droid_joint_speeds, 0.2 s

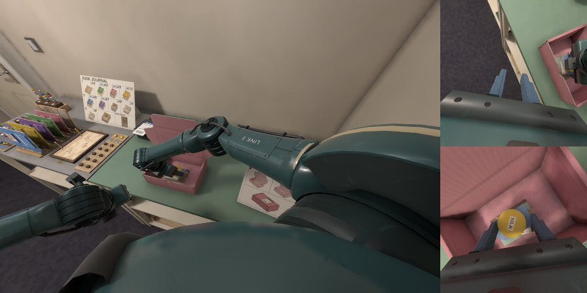R joints 72 -3 -113 46 -112 78 129, 553 -88 49, 17 -43 -89, -93 -37 0, 67. L joints 79 38 -105 120 -138 79 97, 442 128 168, 48 6 -87, 9 -100 -1, 30. Torso joints 506. Base. Head -33 46. Camera 97 -44 635, 58 -38 -72, -55 -84 0

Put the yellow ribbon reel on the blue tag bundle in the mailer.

[0.41, 0.25, 0.16, 0.84, 0.12, 0.35, 0.23, 0.39, 0.00, 0.00, 0.00, 0.00, 0.00, 0.00, 0.00, 0.72, 0.000, 0.000, 0.000, 0.00, 0.00, 0.00]
